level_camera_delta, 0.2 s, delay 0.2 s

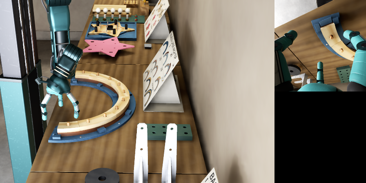R -293 801 1395, 0 100 -1, 78 1 63, 123, tips 0 -70 153, 61 35 153, -60 35 153. Base. Camera 1788, 1 45 89, 100 -2 0

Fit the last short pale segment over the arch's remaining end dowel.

R450488453501500500501t500500500i500500500m499500500 B500500500
